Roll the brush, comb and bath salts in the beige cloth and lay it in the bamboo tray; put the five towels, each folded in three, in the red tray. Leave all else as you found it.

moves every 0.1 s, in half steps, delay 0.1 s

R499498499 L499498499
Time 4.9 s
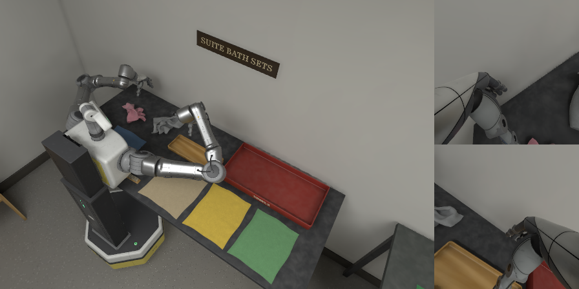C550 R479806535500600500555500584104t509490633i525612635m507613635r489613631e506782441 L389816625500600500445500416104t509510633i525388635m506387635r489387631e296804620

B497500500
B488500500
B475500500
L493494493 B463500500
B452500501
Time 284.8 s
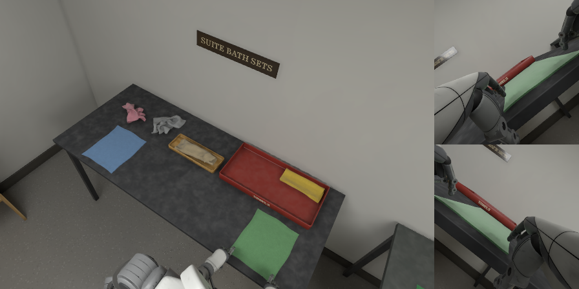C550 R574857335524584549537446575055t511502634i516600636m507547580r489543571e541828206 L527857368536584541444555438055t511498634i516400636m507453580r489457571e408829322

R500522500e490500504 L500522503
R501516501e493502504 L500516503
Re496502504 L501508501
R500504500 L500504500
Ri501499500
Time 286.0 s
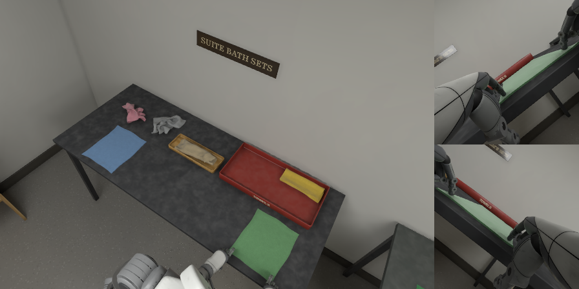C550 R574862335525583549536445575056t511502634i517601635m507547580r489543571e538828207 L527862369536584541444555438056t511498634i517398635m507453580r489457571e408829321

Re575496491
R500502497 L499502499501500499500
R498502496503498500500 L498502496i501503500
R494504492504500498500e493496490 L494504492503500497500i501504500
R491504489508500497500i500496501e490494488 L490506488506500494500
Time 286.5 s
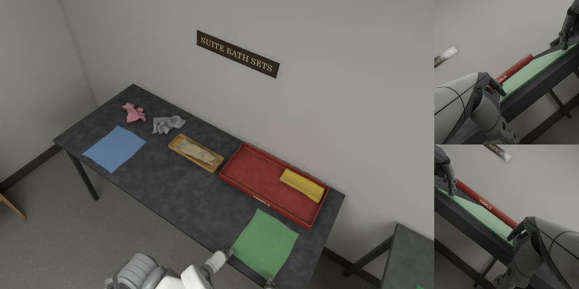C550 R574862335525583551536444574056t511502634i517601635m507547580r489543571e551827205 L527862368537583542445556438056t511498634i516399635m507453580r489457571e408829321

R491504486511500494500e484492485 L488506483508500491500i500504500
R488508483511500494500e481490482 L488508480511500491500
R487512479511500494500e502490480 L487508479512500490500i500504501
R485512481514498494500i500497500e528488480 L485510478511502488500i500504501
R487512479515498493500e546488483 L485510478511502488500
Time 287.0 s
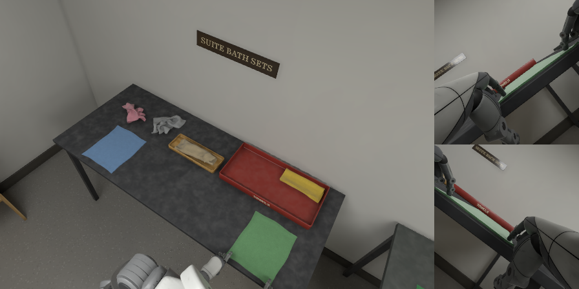C550 R571863331530576558533434568056t511502634i516601636m507547580r489543571e548825201 L524863364543575550450566444056t511498634i516399635m507453580r489457571e405828318

R487510482515498493500i500495500 L487510476512500490500
R487510482514498494500 L487510479512500490500
R488508483513500495500 L488508480510502490500i500506501
R488508486513500495500 L490508485508502491500
R491506489510498496500i500494501 L491506486507500493500
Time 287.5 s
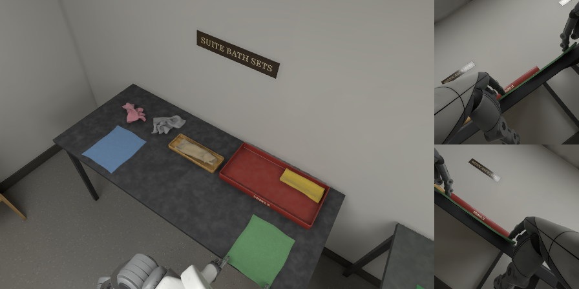C550 R568865327534565568529424558056t511502634i516601635m507547580r489543571e559823198 L521865359550565557457576452056t511498634i516399635m507453580r489457571e402826321

R494504492506498497500 L494504489504500496500
R497504494 L497502492503502497500
R497502497500500500500 Li500507500
L499502499500500500500
hold
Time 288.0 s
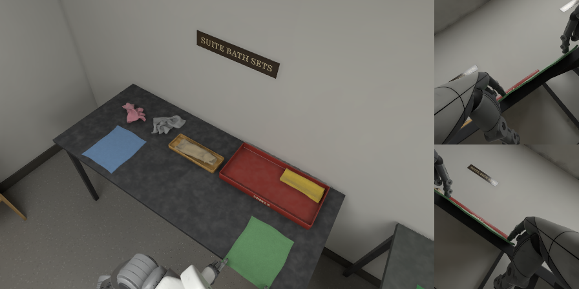C550 R567865326534561572526421555055t511502634i516600635m507547580r489543571e563822198 L520865357553561559459579455055t511498634i516400635m507453580r489457571e402826322

hold
Rt501503500i501498500 L500500500i500505501
R500500503t501506500i501500500 L501500501t500497500i500502501
R500496503t501506500 L503496503
R502492504t501506500 L503494503t501497500i501500500
R503490506t501505500 L504490504t501497500i501499500
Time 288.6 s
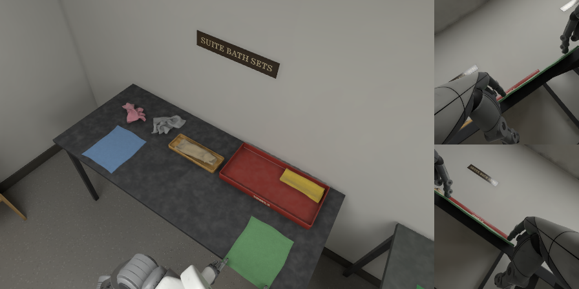C550 R567865326534561571527421555050t512508633i517601635m507547580r489543571e563822198 L520865358553561559459579455053t511496634i516401636m507453580r489457571e402826322

R502488507t501505500 L506486506t500497500
R502484507t501505500 L506484506t501497500i500499500
R504484507t501504501 L504484507t501497500
R504484507 L504484507t501497500
R503484508t500503500 L506484506t501497500
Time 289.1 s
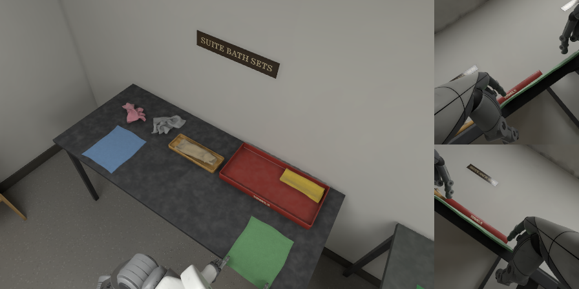C550 R568861328534561571527421555043t513515634i517601635m507547580r489543571e562822198 L522861359553561559459579454049t512491634i517399636m507453580r489457571e402826322

R502486507t500502500 L507486504t501497500
R502486507 L504488504t501497500
R503488506t500501500 L504488504t501497500
R502490504 L503490503t501497500
R501492501 L501492501t501497500
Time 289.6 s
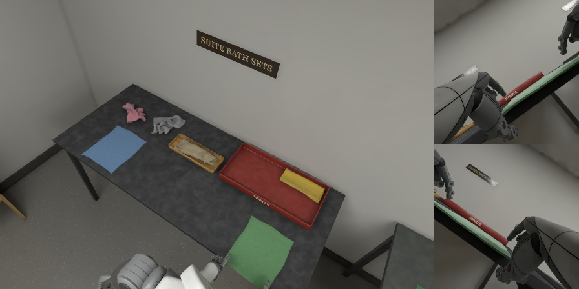C550 R569858330534562571527421555040t513517634i517601635m507547580r489543571e561823199 L523858361553561559459579454045t512487634i516399636m507453580r489457571e402826322

L501494501
R500498500
Lt500498500
Rt500498500i500497500
Rt500505499i500490501m500500498r500500498
Rt500499500i500497500m499500500r500501500
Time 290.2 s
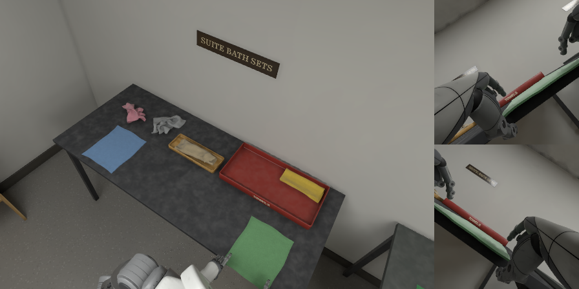C550 R569857330534561571527421555040t513517634i517600635m507547580r489543571e561823199 L524857361553561559459579454041t513484634i516399636m507453580r489457571e402826322

Rt500501500i499497500m500500501r500500501 Lt500499500
Ri500498499m500500501r500500501
Ri500496500
Ri500496500
Rt500501500i500495500
Ri500495500 Lt500501500i500503501
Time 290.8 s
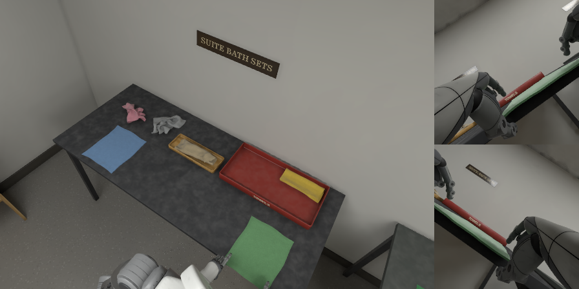C550 R569857330534561571527421555034t513518634i516591636m507547580r489544572e561823199 L524857361553561559459579454040t513483634i516399636m507453580r489457571e402826322

Ri500495500 Lt500494499i500511501m500500498r500499498
Rt500501500i500495500 Lt500501500i500502500m500500501r500499500
Rt500501500i500495500 Lt500499500i500500499m500500501r500500501
Rt500502500i500495500 Lt500500501i500499499m500500501
Rt501503500i500495500 Lt500499500i500502499
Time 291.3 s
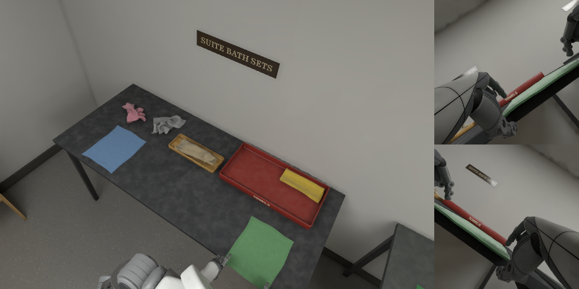C550 R569857330534561571527421555030t513519634i516583635m507547580r489544571e561823199 L524857361553561559459579454037t513482634i516404636m507453580r489456571e402826322

Ri500495500 Li500504500
Rt501503500i500495500 Lt500499500i500505500
Rt501503500i500495500 Li500506500
Rt501503500i500495500 Li500505500
Rt501504500i500495500 Li500505500
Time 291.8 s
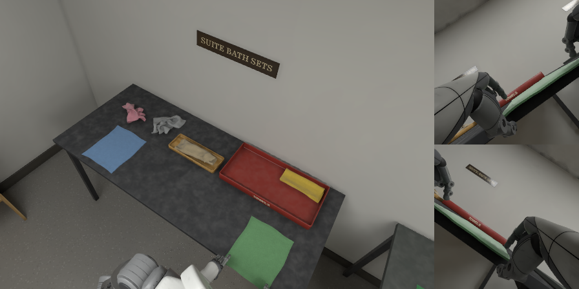C550 R569857330534561571527421555022t514523634i517576636m507547580r489544571e561823199 L524857361553561559459579454032t514480634i517410635m507453580r489457572e402826322

Ri500495500 Lt500499500i500505500
Rt501503500i500495500 Li499505500
Rt501503500i500495500 Lt501497500i500505500
Rt501504500i500494500 Li500505500
Ri500494500 Lt500496500i500505500
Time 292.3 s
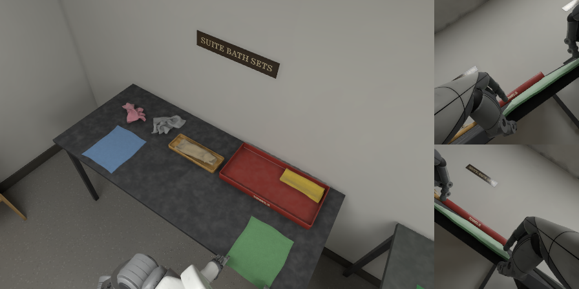C550 R569857330534561571527421555014t515528634i517569636m507547580r489544571e561823199 L524857361553561559459579454027t514479634i516417635m507453580r489457572e402826322

Rt500504501i500494500 Lt501496500i500505500
Rt501504501i501494500 Lt501496500i500505500
Rt501504500i501494500 Lt501496500i500505500
Rt501506500i501493500 Lt501496500i500505500
Rt501506500i501492499 Lt501496500i500505500
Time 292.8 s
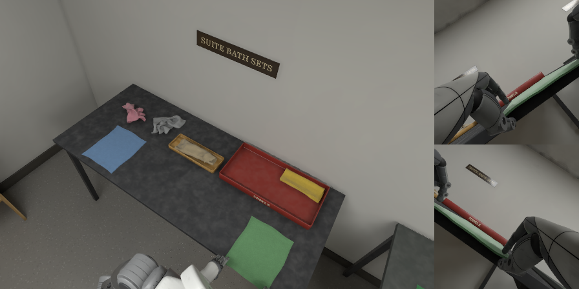C550 R569857330534561571527421555003t516534635i517561637m507547580r489544571e561823199 L524857361553561559459579454017t515472634i516425635m507453580r489457572e402826322

Rt501505500i501491498 Lt501496500i500505500
Rt501506500 Lt501496500i500505500
Rt501507499i500497499 Lt501496500i500505500
Rt501508499 L499500501t501496500i500505500
Rt501509497i501492497 Lt501496500i501505500
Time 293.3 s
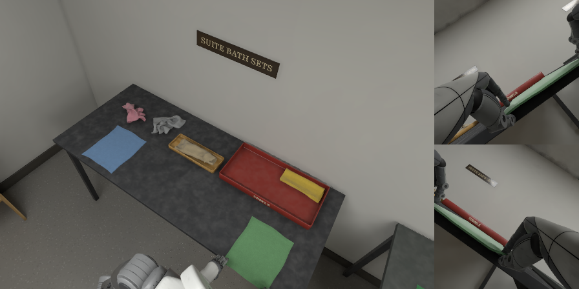C550 R569857330534561571527421555000t516539635i518556636m507547580r489544571e561823199 L524857361553561559459579454007t516466634i517433636m507453580r489457572e402826322

Rt502517494i503484494m500500497r500500497 Lt501496500i501506500
Rt503525490i505476489 Lt501496500i501506500
Rt503527490i504476489m500500496r500500497 Lt500496500i500506500
Rt503526490i504476489m500500497r500500497 Lt501496500i501507499
Rt503526490m500500497r500500497 Lt501496500i501508499
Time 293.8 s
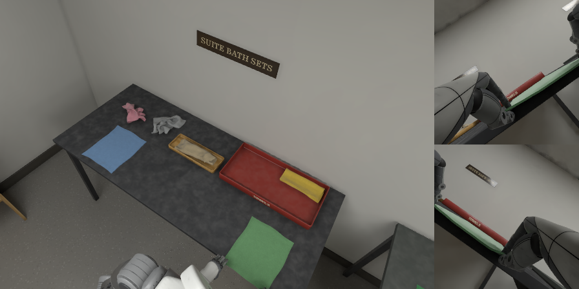C550 R569857330534561571527421555000t517540635i518555636m507547576r489544568e561823199 L523857361553561559459579454000t517461634i517439637m507453580r489457572e402826322

Rt503525490m500500497r500500497 Lt501495500i501505499
Rt503525490m500500497r500501497 Lt501495500i500503499
Rt503525490m500500497r500501497 Lt501494500i500503499
R500498500t503525490m500500497r500501497 L500500500t501493500
R500494500t503525490m500500497r500501497 L500496500t501492499i501505499
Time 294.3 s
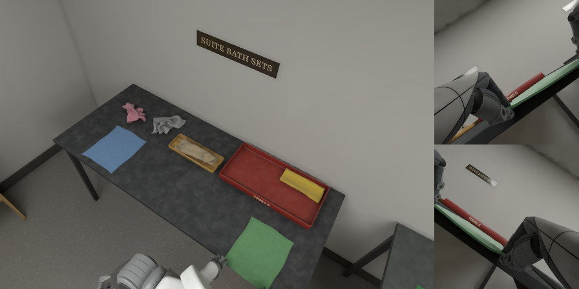C550 R569857330534561571527421555000t517540635i519556636m507547572r489544564e561823199 L523857361553561559459579454000t517458635i517439637m507453580r489457572e402826322

R500492500t503525490m500501497 L500492500t501488496i502515496m500500499r500500498
R499490499t503525490r500501498 L499490499t502480492i504524492m500500496r500500497e497500489
R499492499t503525490r500501499 L499492499t503474489i505529488r500500497
Rt503525490m500501499 Lt503472489m500500496r500500497
Rt503525490 Lt503473489m500500497r500500497
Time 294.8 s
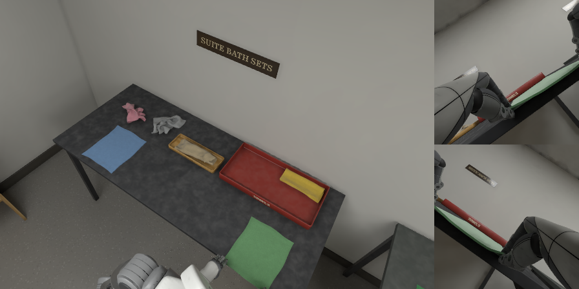C550 R569855330534561571527421555000t517540635i519556636m507548568r489546560e560822198 L523856361553561559459579454000t517457636i518442636m507453577r489456569e402826320

Rt503525490 Lt503473489m500500497r500500497
Rt503525490 Lt503473489m500500497r500500497
Rt503525490 L499498499t503473489m500500497r500499497
Rt503525490 Lt503473489m500500497r500499497
Rt503525490 Lt503473489m500500497r500499497
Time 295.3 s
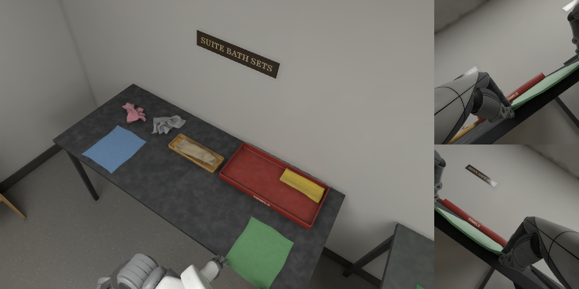C550 R569855330534561571527421555000t517540635i519556636m507549568r489546560e560822198 L523855361553561559459579454000t517457636i518442636m507453572r489456564e402826320

R500498500t503525490 Lt503473489m500499497
R500490500t503525490e487500496 L501492499t503473489r500499498
R499482499t503525490e481498493 L501482499t503473489
R497476497t503525490e484496493 L499476499499500501500t503473489m500499499r500498499
R499476499t503525490e487496493 L499476499t503473489
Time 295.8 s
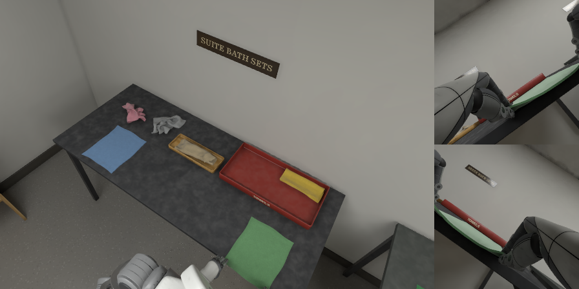C550 R569854330534561571527421555000t517540635i519556636m507549568r489546560e558822197 L524854361553561559459579454000t517457636i518442636m507452568r489455561e401826320

R500474500499500501500t503525490e484498493 L501474499t503473489
R499470501t503525490e479500493 L501470499499500501500t503473489
R500466503496500502500t503525490e469500495 L501466501497500503500t503473489
R504462507494500500500t503525490e452504501 L504460507496500504500t503473489
R510456515494500503500t503525490e425510514 L510456515496500504500t503473489
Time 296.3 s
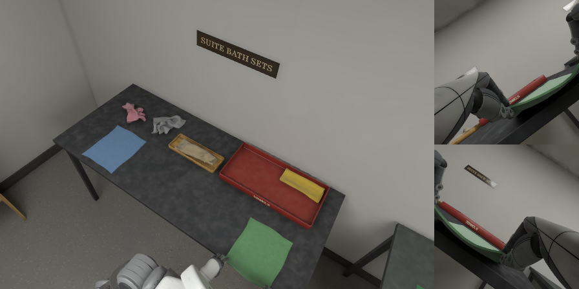C550 R569847330533563570528423557000t517540635i519555636m507549568r489546560e553822195 L524847361551563558457577453000t517457636i518442636m507451568r489453560e401826317

R518452525493502504500t503525490e390518534 L516452524493500504500t503473489
R523448531493502504500t503525490e411520550 L519452532493500504500t503473489
R523448533494502503500t503525490e498522542 L522452535494500506500t503473489
R526452539492500503500t503525490e584526539 L526452539494498506500t503473489
R534452543489500503500t503525490e623526551 L534448543493498507500t503473489
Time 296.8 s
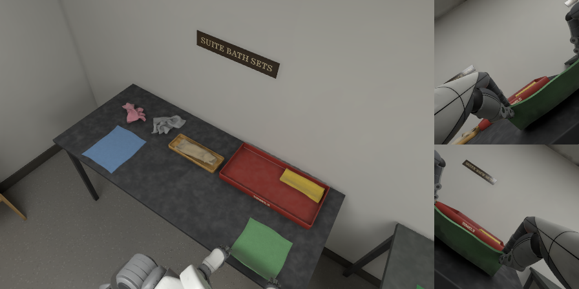C550 R573834337531568566530427561000t517540635i519555636m507549568r489546560e537826203 L527835367549569554454572449000t517457636i518442636m507451568r489453560e406828315

R535448547487500505500t503525490e625524569 L536444549492500509500t503473489
R535446553487502505500t503525490e615520585 L537442554492500509500t503473489
R535446559487500505500t503525490e603514598 L537444557492498509500t503473489
R537444560487500505500t503525490e591506604 L537444557492498509500t503473489
R538442556487500505500t503525490e584498606 L538444556492500509500t503473489
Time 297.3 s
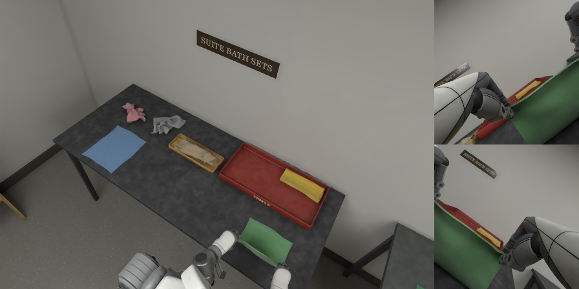C550 R583822350528576559533435568000t517540635i519555636m507549568r489546560e567832222 L537822381543576548449565443000t517457636i518442636m507451568r489453560e422833332

R535440550490500504500t503525490e576490603 L537440552493500507500t503473489
R532438550492500503500t503525490e567486600 L532438550494500506500t503473489
R532434547494502503500t503525490e562480598 L531434549494500506500t503473489
R532432547496502502500t503525490e556474595 L531432549t503473489
R532432547496500502500t503525490 L532432547497498503500t503473489
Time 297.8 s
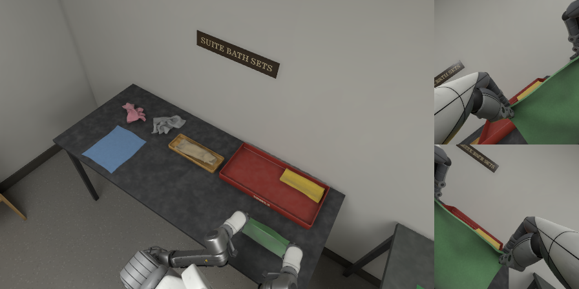C550 R592807364525582552536442574000t517540635i519555636m507549568r489546560e586829248 L546807395538582543445557439000t517457636i518442636m507451568r489453560e440829354

R532432547496500502500t503525490 L531432546497498503500t503473489
R532432545496500502500t503525490 L532432545497500503500t503473489e562458568
R531432543496500502500t503525490 L529430545497500503500t503473489
R531430543t503525490 L529430545497500503500t503473489
R532430545497500500500t503525490 L531432543t503473489
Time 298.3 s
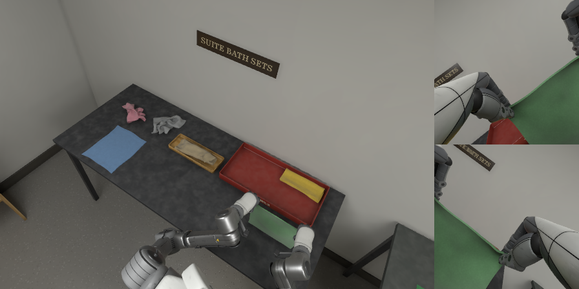C550 R601790377523584548537446576000t517540635i519555636m507549568r489546560e599820271 L555790408536584540444554437000t517457636i518442636m507451568r489453560e457819371

R535434544t503525490 L535434544499500501500t503473489
R536436546499500501500t503525490 L536436546499500501500t503473489
R541436547499502501500t503525490 L539436549499500501500t503473489
R545438548t503525490 L544438550t503473489
R546446550500500500500t503525490 L546446550500500500500t503473489e545440537
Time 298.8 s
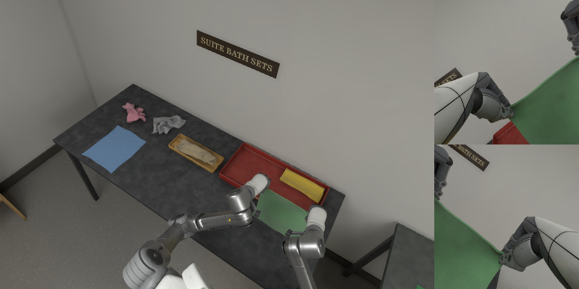C550 R611773390522586546537449577000t517540635i519555636m507549568r489546560e607806289 L565773421534586538442551436000t517457636i518442636m507451568r489453560e472806384

R549458553500500500500t503525490 L549458553t503473489
R549476555500500500500t503525490e521456531 L549474555t503473489
R552490558t503525490 L551490560t503473489
R554496562t503525490 L552498564t503473489
R554498565t503525490 L551500565t503473489
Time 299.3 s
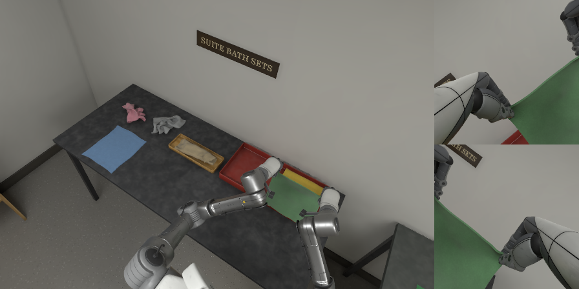C550 R626765406522587545538450578000t517540635i519555636m507549568r489546560e613792301 L580765437533587537442550436000t517457636i518442636m507451568r489453560e484791392

R551498562t503525490 L548498565501498499500t503473489
R547500561t503525490 L545498563t503473489
R541502556t503525490 L541500556501500499500t503473489
R535504550t503525490 L535506550t503473489
R529510545t503525490 L528512546t503473489
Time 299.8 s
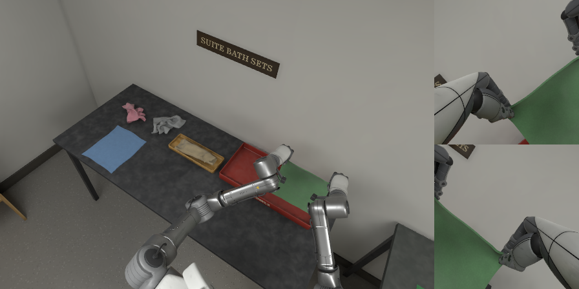C550 R637765422521587545538450578000t517540635i519555636m507549568r489546560e613785308 L591764453533587537442549435000t517457636i518442636m507451568r489453560e491783393

R526518539t503525490 L525518540t503473489
R523526536t503525490 L523524536t503473489
R522528532t503525490 L519528532t503473489
R518526528t503525490 L518528528t503473489
R515526522t503525490 L513524524t503473489
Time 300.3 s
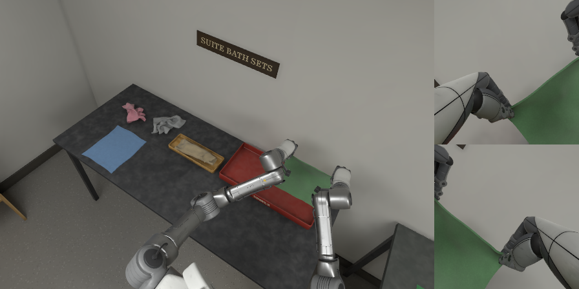C550 R645769433521587545538450578000t517540635i519555636m507549568r489546560e611780314 L599769464533587537442550435000t517457636i518442636m507451568r489453560e496777393

R512524517t503525490 L512522520t503473489
R509518514t503525490 L507520515t503473489
R507514513t503525490 L506516511t503473489
R506512511t503525490 L504512510t503473489
R506512508t503525490 L504512510t503473489
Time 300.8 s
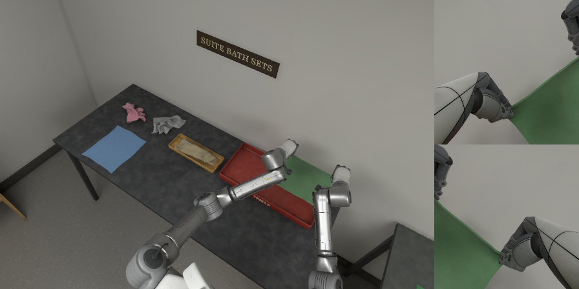C550 R649775438522586545538450578000t517540635i519555636m507549568r489546560e609779316 L602775469533587538442550436000t517457636i518442636m507451568r489453560e499776392

R504508507t503525490 L504510507t503473489
R501504501t503525490 Lt503473489
Rt503525490 Lt503473489
Rt503525490 Lt503473489
Rt503525490 Lt503473489
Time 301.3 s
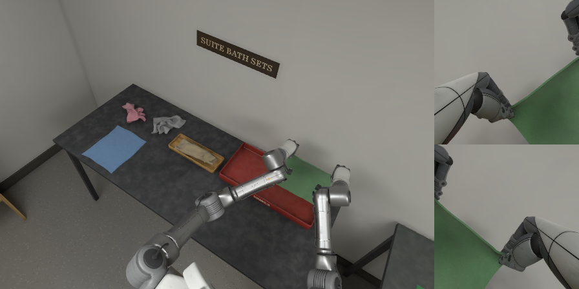C550 R650778440522586546538449578000t517540635i519555636m507549568r489546560e608778317 L604778471533586538442550436000t517457636i518442636m507451568r489453560e501775392

Rt503525490 Lt503473489
Rt503525490 Lt503473489
R496496499t503525490 L496496499t503473489
R496496499t503525490 Lt503473489
Rt503525490 L496496496t503473489
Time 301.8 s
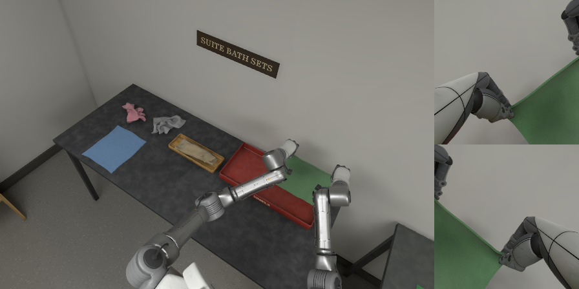C550 R650778440522586546538449578000t517540635i519555636m507549568r489546560e608778317 L604778471533586538442550436000t517457636i518442636m507451568r489453560e501775392

Rt503525490 Lt503473489
Rt503525490 L497498497t503473489
Rt503525490 Lt503473489
Rt503525490 Lt503473489
Rt503525490 Lt503473489
Rt503525490 Lt503473489
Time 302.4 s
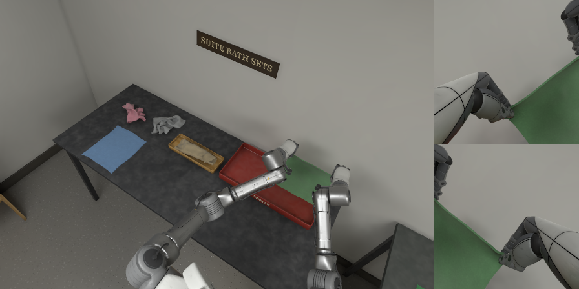C550 R650777440522586546538449578000t517540635i519555636m507549568r489546560e608778318 L603777471533586538442550436000t517457636i518442636m507451568r489453560e500775392

Rt503525490 Lt503473489
Rt503525490 Lt503473489
R497500497t503525490 L497500497t503473489
R497506497t503525490 L497506497t503473489
R496512496t503525490 L496512496t503473489
R494518494t503525490 L494516494t503473489
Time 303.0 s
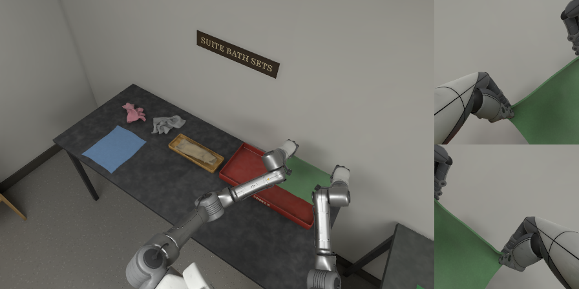C550 R650779440522586546538449578000t517540635i519555636m507549568r489546560e608779317 L603779471533586538442550436000t517457636i518442636m507451568r489453560e500776392

R493520490t503525490 L491518489t503473489e493510499
R490518485t503525490 L487520485t503473489
R484514476t503525490 L483518478t503473489
R477512467t503525490 L477512467t503473489
R474510461t503525490 L472510462t503473489
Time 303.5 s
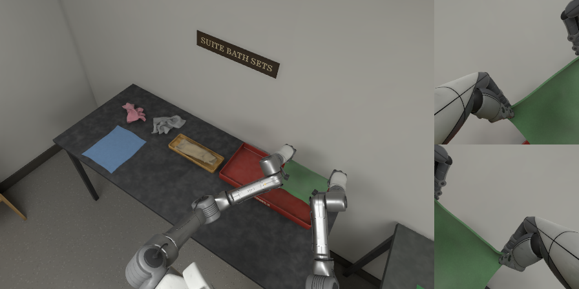C550 R647784435522586546538449577000t517540635i519555636m507549568r489546560e607786312 L600784466533586538442551436000t517457636i518442636m507451568r489453560e495783391

R472512462t503525490 L472512462t503473489
R475518465t503525490e502526474 L475518465t503473489
R478526468t503525490 L477524469t503473489
R481530471t503525490 L480530472t503473489
R481530474t503525490 L481532474t503473489
